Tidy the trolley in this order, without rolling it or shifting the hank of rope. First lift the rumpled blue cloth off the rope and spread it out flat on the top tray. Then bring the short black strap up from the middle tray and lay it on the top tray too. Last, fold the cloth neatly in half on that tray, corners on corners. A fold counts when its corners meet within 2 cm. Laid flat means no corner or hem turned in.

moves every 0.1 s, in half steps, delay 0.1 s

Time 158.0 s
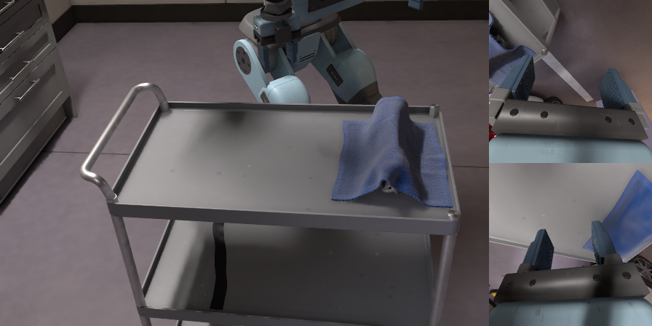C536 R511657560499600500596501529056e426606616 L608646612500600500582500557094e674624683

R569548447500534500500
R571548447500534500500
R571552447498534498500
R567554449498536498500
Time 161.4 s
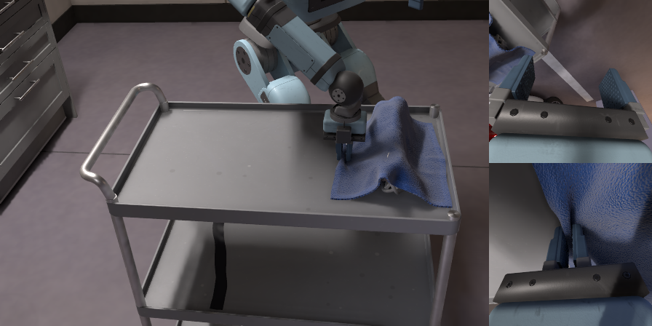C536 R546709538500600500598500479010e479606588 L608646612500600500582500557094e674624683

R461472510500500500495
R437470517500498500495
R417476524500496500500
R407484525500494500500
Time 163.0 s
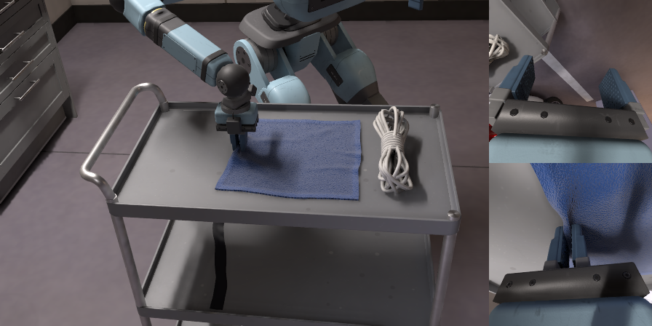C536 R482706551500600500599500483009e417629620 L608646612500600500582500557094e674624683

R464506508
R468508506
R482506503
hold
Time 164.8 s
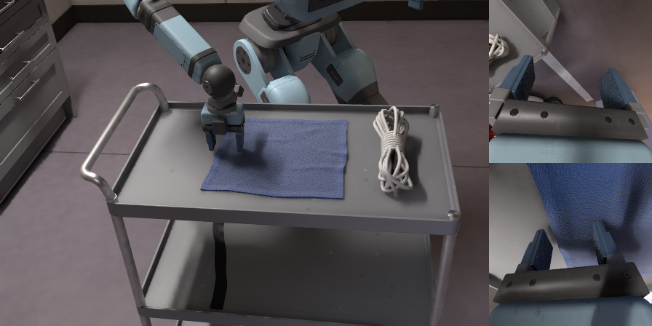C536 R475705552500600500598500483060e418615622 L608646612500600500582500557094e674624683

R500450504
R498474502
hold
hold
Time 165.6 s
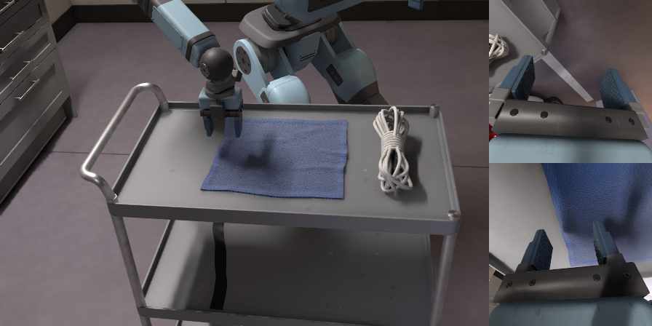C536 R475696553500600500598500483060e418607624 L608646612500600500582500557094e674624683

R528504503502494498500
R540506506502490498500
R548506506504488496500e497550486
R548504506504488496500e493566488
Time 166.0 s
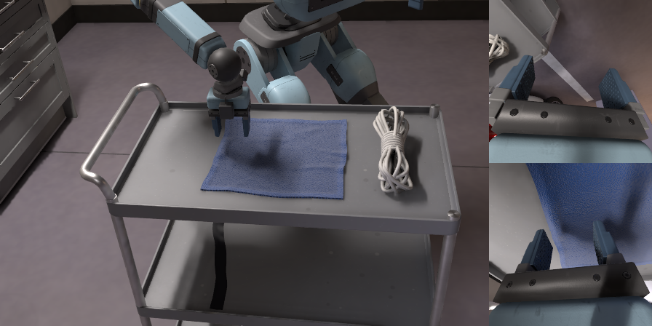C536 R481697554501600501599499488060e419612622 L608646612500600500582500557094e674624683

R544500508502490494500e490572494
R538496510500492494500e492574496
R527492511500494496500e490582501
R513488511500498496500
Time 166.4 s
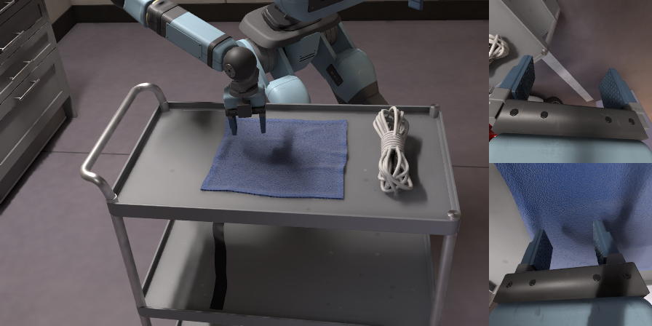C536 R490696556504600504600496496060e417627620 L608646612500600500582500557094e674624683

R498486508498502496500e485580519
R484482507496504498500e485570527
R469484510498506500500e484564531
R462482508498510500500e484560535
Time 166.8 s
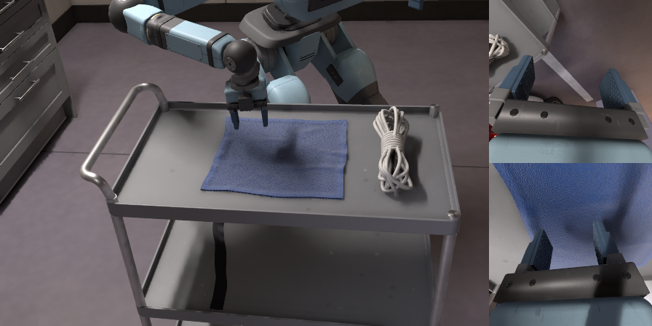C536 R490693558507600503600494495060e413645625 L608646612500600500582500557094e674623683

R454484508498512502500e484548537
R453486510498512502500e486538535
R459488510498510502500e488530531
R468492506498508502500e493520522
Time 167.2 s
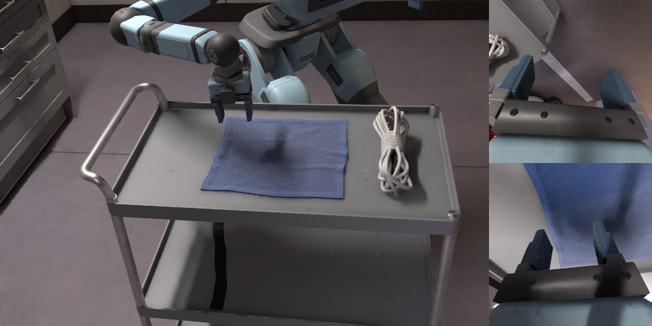C536 R480690560507600500599494487060e410657632 L608646612500600500582500557094e674624683

R480496505500504502500
R490498503500502502500
R498498500
hold
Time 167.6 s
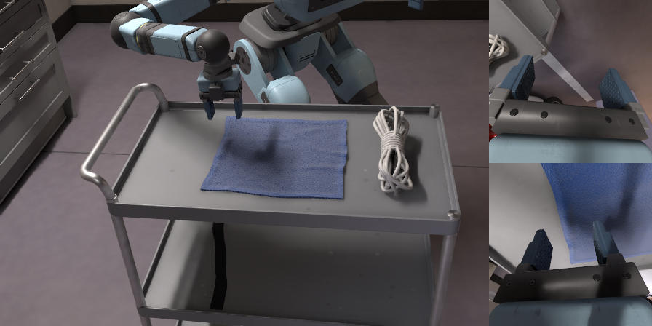C536 R475688561505600499598494483060e409660636 L608646612500600500582500557094e674624683

hold
R491500526500500496500
R481502553498500492500
R474502575497500488500e486568581
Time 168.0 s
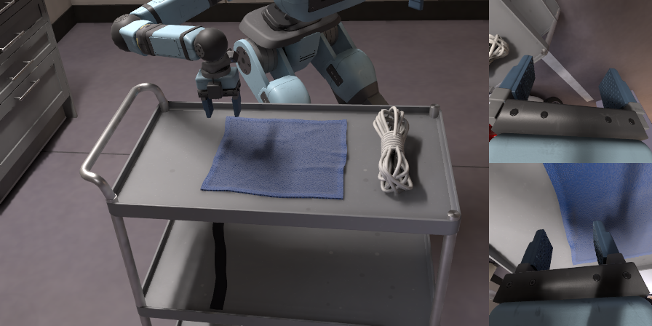C536 R474688565507600499598493483060e408663638 L608646612500600500582500557094e674624683

R472502589497500486500e483558599
R469502597499500484500e484548611
R469504597499500484500e488538616
R477508599497500486500e498544618
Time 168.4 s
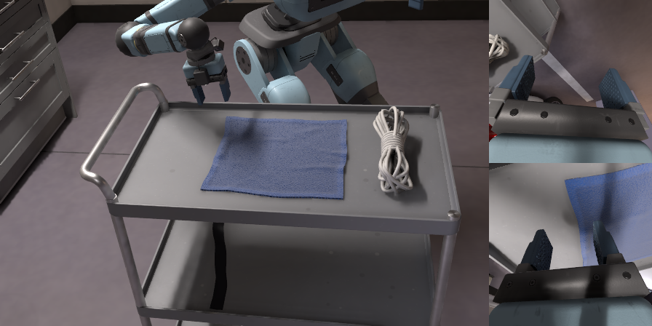C536 R467689584519598497597481483060e405677659 L608646612500600500582500557094e674624683

R487514599497500486500
R501522598497500488500
R511530597497500490500
R516544589494500492500
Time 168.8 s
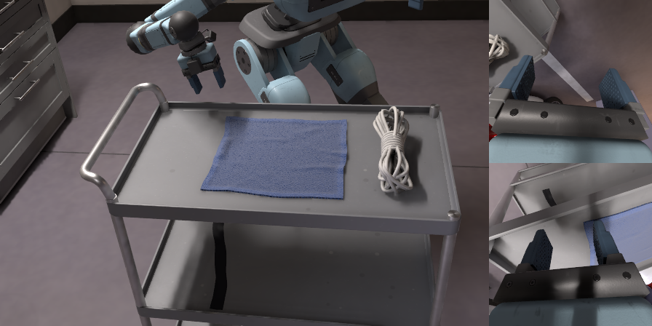C536 R464693606528596493594471484060e406688686 L608646612500600500582500557094e674624683

R516562577494500494500
R511578557494500502500e551536601
R506592536494502510500e550532583
R505598522493502512500e541520570
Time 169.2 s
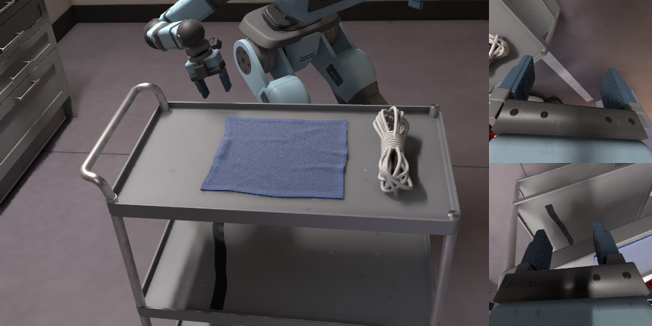C536 R467708621529595488594469485060e415696711 L608646612500600500582500557094e674624683

R501600518491502512500e537510560
R499600512491502514500e532510550
R499602510493502516500e530512538
R500602508493502518500e531514530
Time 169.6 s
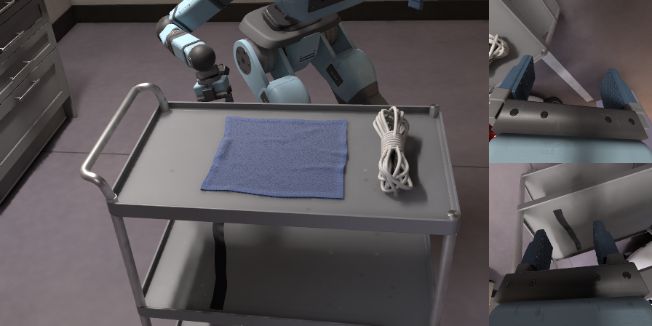C536 R467730624519596482596478485060e423700725 L608646612500600500582500557094e674624683

R498602504493502520500e517506517
R496602500493502520500
R494600496493504518500
R495598490495504516500e530532498
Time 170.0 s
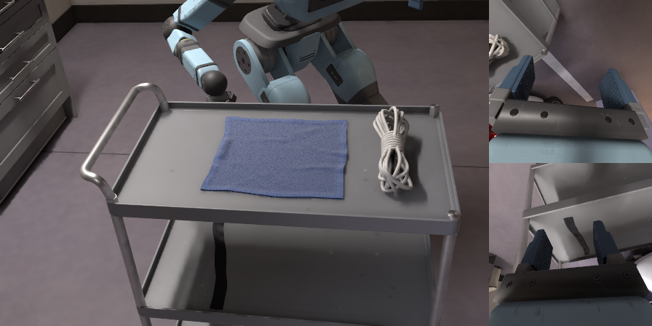C536 R466754625505597476598491484060e428702729 L608646612500600500582500557094e674624683

R495594486497502512500e531536490
R497578484498500510500e525532485
R497556488498500508500e519524487
R498528494
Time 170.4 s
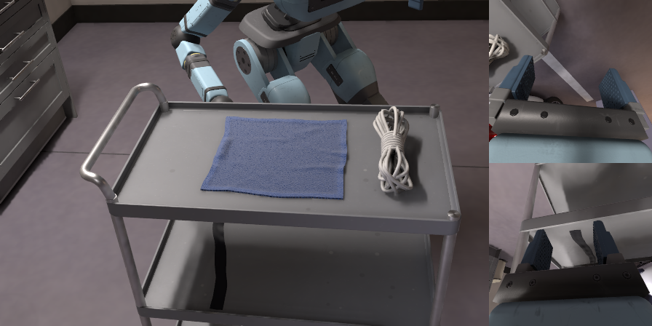C536 R465773622496596473599499483060e434710727 L608646612500600500582500557094e674624683

R500508498
hold
hold
R493506474502498500500e482502465
R489514443504498498500e454498424
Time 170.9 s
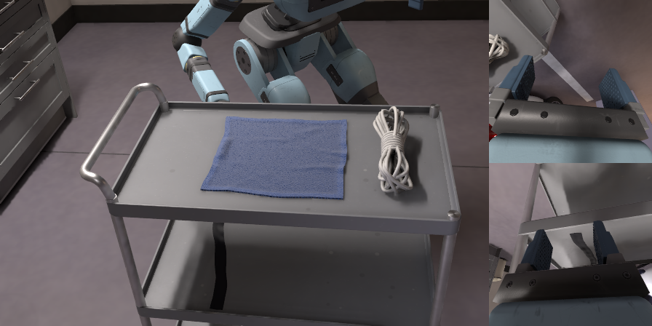C536 R465775621495596473599500483060e435711727 L608646612500600500582500557094e674624683

R484520421508496498500e436490389
R481524409508494498500e436484371
R479526403508494498500e443478363
R481530405508494498500e470488376
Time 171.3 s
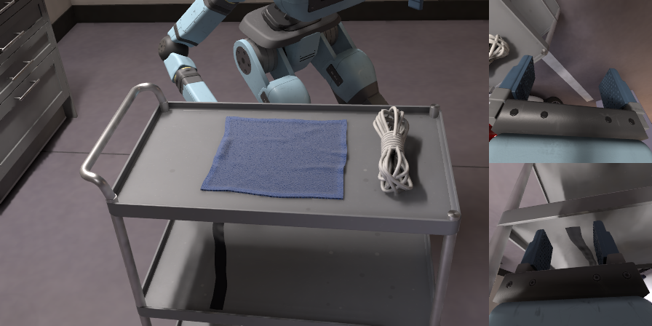C536 R462779605497597478599500486060e424709704 L608646612500600500582500557094e674624683

R484548423508496498500e489496399
R489564447e500498420
R493560472e508508454
R499546488e515514483
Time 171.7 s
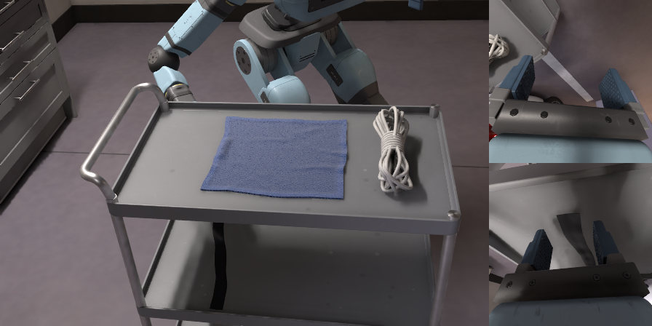C536 R459790588498599483599500489060e421708680 L608646612500600500582500557094e674624683

R500524498e510512495
R500506500e504504500
Re502502502
hold
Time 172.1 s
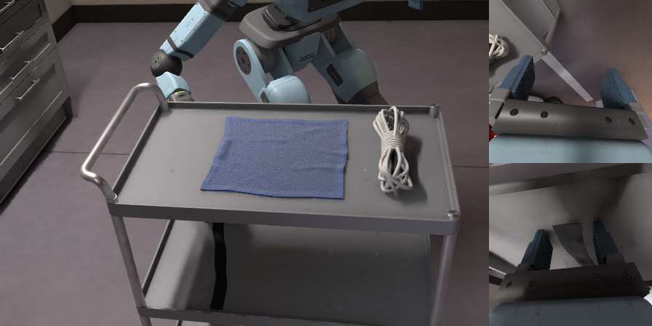C536 R459796586498598483599500489060e423710678 L608646612500600500582500557094e674624683

R500502500500498500460
R500500500500498500460
R500498500500500500460
R500498500500500500460
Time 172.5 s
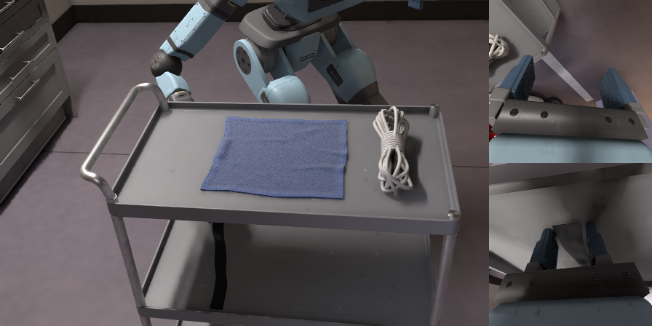C536 R459796586498599483599500490031e423710678 L608646612500600500582500557094e674624683

R500498500500500500490
R500500500500500500490
R500500500500500500494
R500500500500500500495
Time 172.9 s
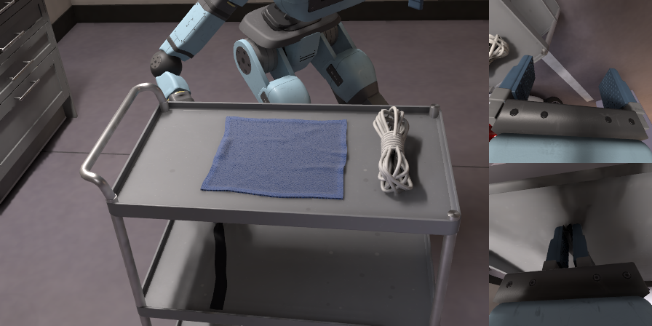C536 R459796586498599483599500490008e423710678 L608646612500600500582500557094e674624683

R500496502
R500476506498504500500
R501454512496508500500e487486525
R507438528496508500500e482482541
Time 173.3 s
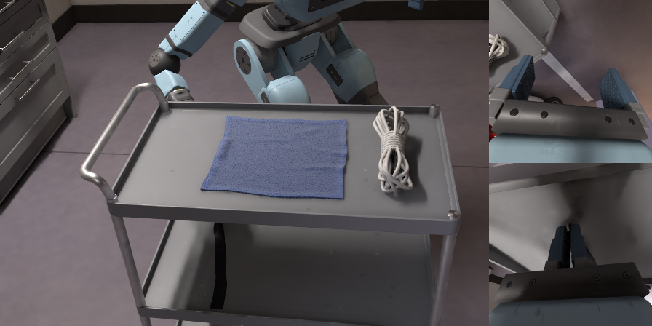C536 R459792587498598482599500488007e421709679 L608646612500600500582500557094e674624683

R508434544496508502500e479478553
R511442563496506502500e481476563
R516456577496502500500e484474571
R518464583496500500500e488474576
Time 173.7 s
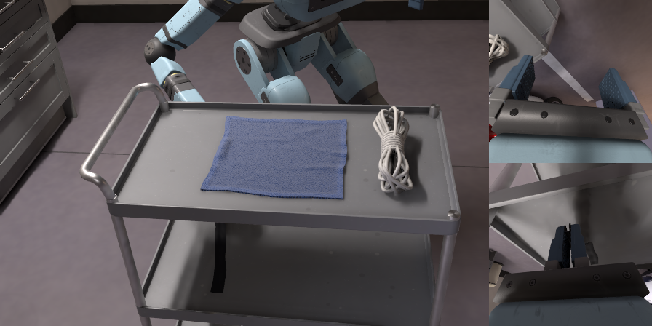C536 R461779599496598479598500483007e417704690 L608646612500600500582500557094e674624683

R518468583e494474576
R516472577498500502500
R513478563
R506488534
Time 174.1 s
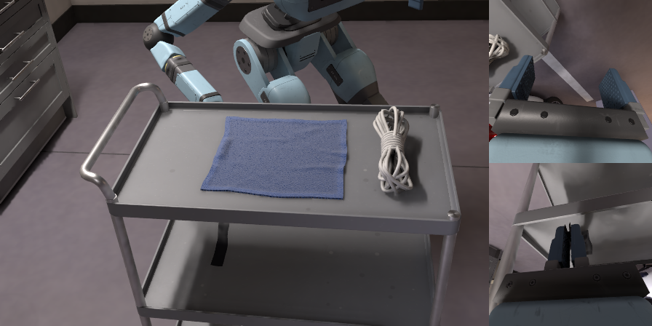C536 R464772616495597476599501483007e415698706 L608646612500600500582500557094e674623683

R501498510
hold
hold
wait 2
R500500500
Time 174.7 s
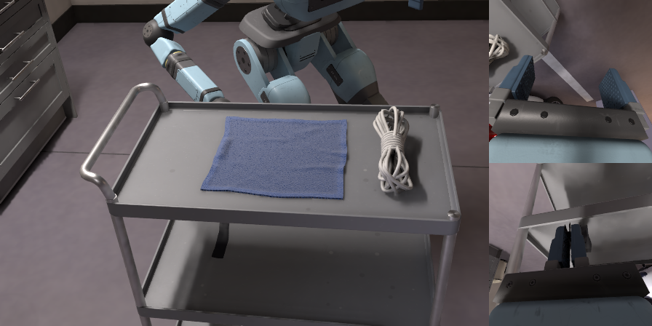C536 R464771619495597477599501483007e415696710 L608646612500600500582500557094e674624683

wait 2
R499472510500500494500
R497440518503500488500e479460523
R497418526503498484500e478450535
R497404526505498480500e501470558
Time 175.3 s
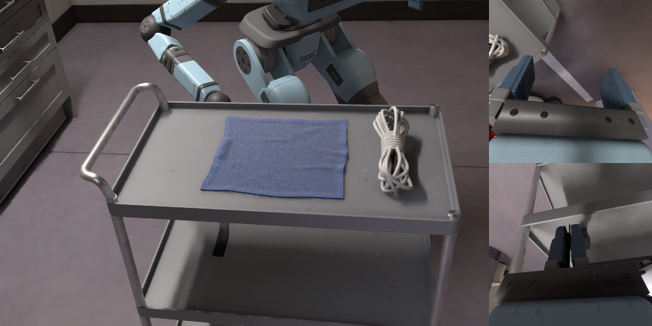C536 R464764621500597478598496483007e412692712 L608646612500600500582500557094e674624683

R495398524509502478500e532504572
R491396518511508477500e549530565
R489394511513512473500e558552543
R488394507515514473500e557564517
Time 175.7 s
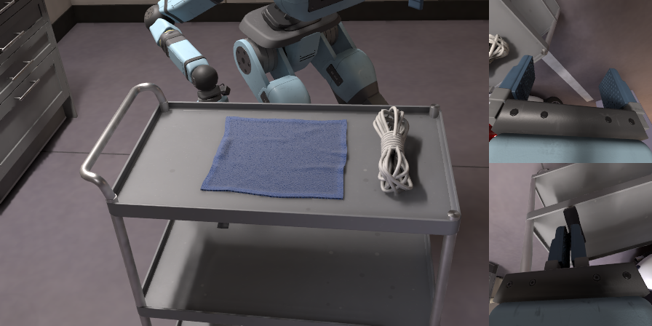C536 R463742626515597483596482480007e417690725 L608646612500600500582500557094e674624683

R486394505517516473500e526542491
R486396501519522473500e495514474
R486402495525548479500e480498465
R486410491533578486500e472490463
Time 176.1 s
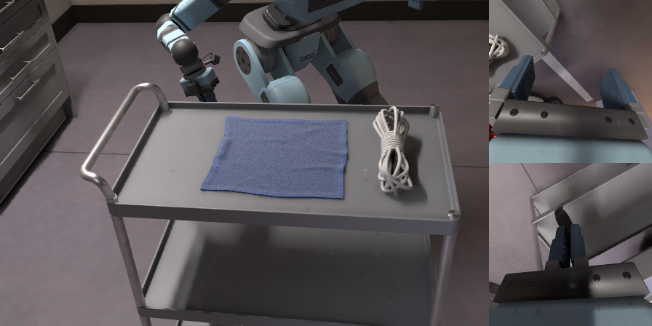C536 R460718627534594492587466464006e423699726 L608646612500600500582500557094e674624683

R487414489539596490500e474492459
R487416487543604490500e476494453
R487416485542606492500e473490449
R487418485542604492500e469484446
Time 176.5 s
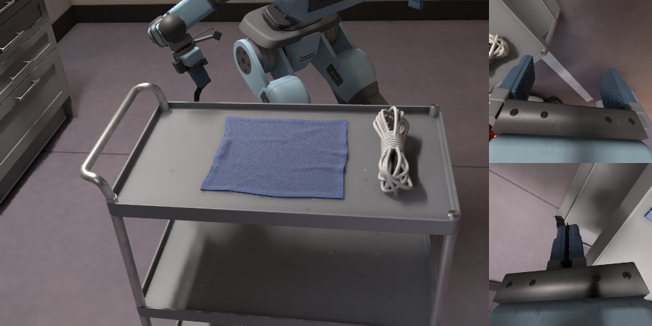C536 R457698625537593494540478411003e417697717 L608646612500600500582500557094e674623683

R487420483540604492500e465476446
R485424479542604492500e463466446
R485428471543606490500e463460444
R484432461540606492500e461450442
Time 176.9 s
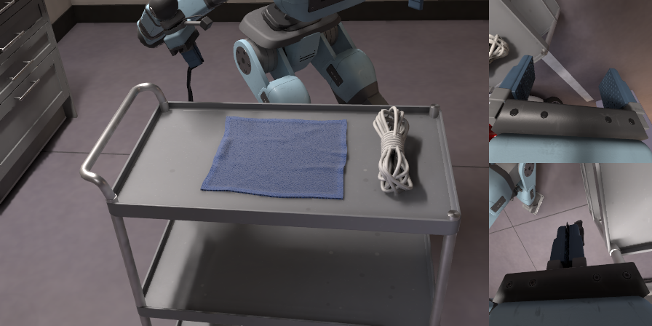C536 R454681621537593494463509408003e410691705 L608646612500600500582500557094e674624683

R485440449540604492500e461444440
R485448439540602492500
R483462431540602492500e475456433
R482478423536594494500e483464431
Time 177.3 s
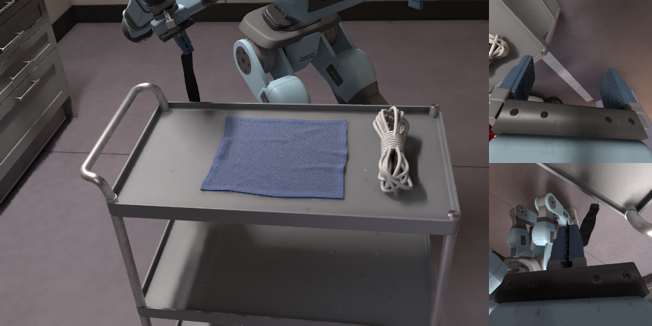C536 R451667611537593493411533468003e402679691 L608646612500600500582500557094e674624683

R478496411522558501500
R477510401509520510500
R477522397503502512500
R477532399501498512500
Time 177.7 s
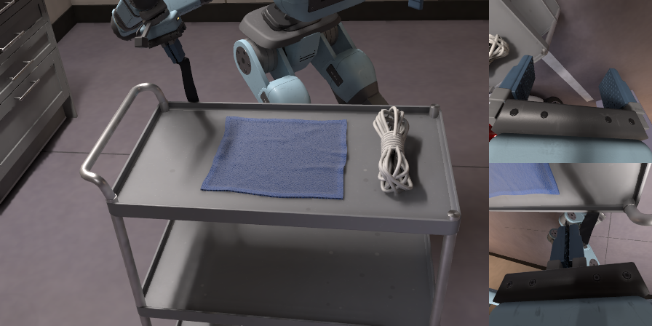C536 R447665591533594495407533517003e399670675 L608646612500600500582500557094e674624683

R475534399501500514500e508480424
R475534399499500514500
R477534399499498512500
R477538401501498512500e516472427
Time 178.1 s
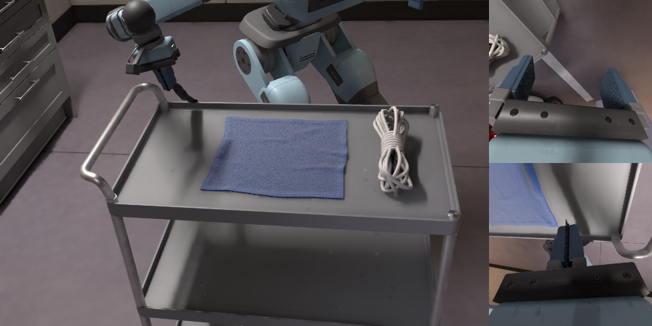C536 R442672568524597496405525517003e400664658 L608646612500600500582500557094e674624683

R477542403501500514500e520472427
R477548405501500514500e519462431
R478558411499500512500e521464435
R480566415499498512500
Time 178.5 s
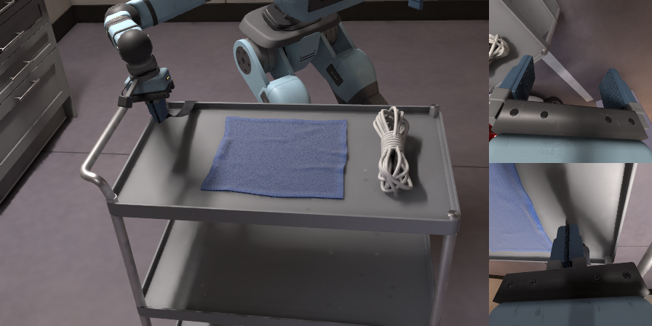C536 R438681546515599498403515518003e405656642 L608646612500600500582500557094e674624683

R480570419501498512500
R482574421501498512500
R482572425499498512500
R481564433499500510500e566416415
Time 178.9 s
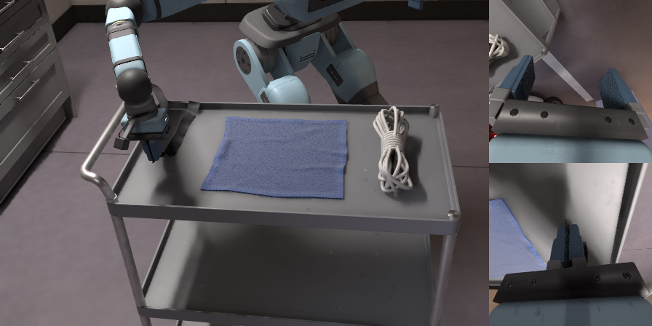C536 R435696528507600500402507517003e412642626 L608646612500600500582500557094e674624683

R485548449500500508500e564432425
R488528463500500506500e555456445
R493518484e529484471
R496506496498498502500e506494494
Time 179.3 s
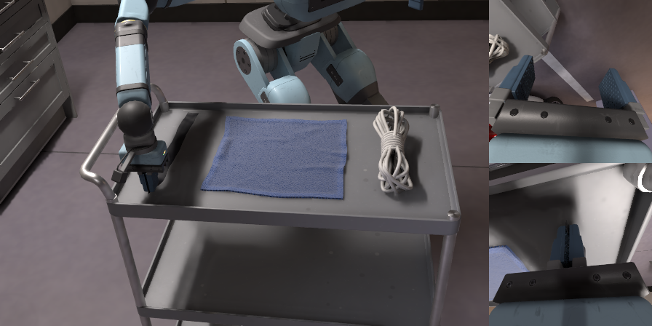C536 R432707516501600501402501518003e426628610 L608646612500600500582500557094e674624683

hold
hold
R500502500500500500540
R500502500500500500540
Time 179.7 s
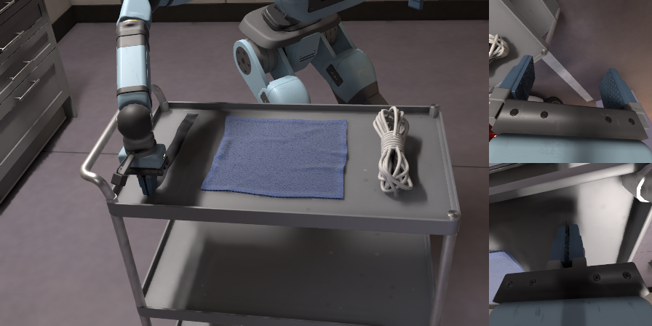C536 R432707516500600500402500517003e427627610 L608646612500600500582500557094e674624683

R500500500500500500540
R500500500500500500540
R500500500500500500520
hold
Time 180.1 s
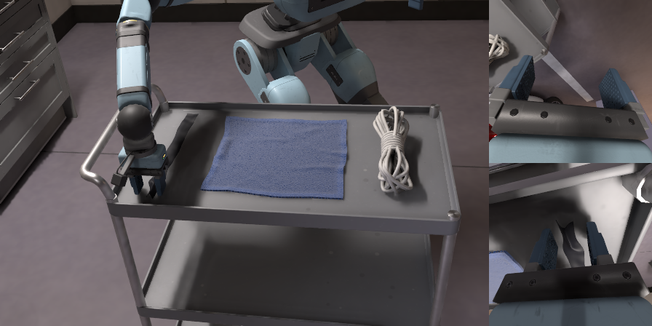C536 R432707516500600500402500517053e427627610 L608646612500600500582500557094e674624683

hold
hold
R500496500
R500472500
R502446500500498500500
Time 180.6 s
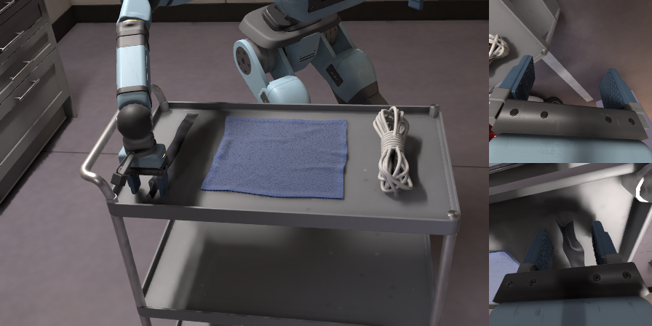C536 R431706516500600500402500517056e427627610 L608646612500600500582500557094e674624683

R510430502500488500500
R520428505500472500500
R524450505500440500500
R526474505502408500500e494504508
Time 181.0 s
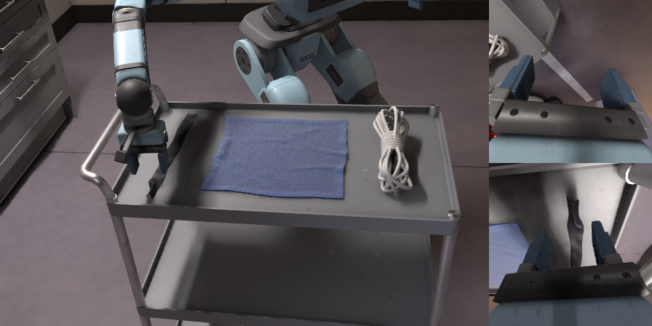C536 R435691516500600499400500500056e423626614 L608646612500600500582500557094e674624683

R530486506502396500500
R534490506500394500500
R538490508500394500500
R538492508500394500500
